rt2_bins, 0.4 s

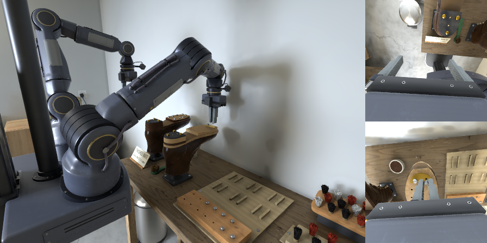R 620 -80 237, 0 0 -100, -1 -100 0, 10. L 363 258 340, 0 0 -100, 0 -100 0, 110. Base. Camera -43 -671 473, 61 75 -27, 78 -63 0

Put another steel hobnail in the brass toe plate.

0 127 128 117 128 128 128 254 128 128 128 128 128 128 0 128 128 128
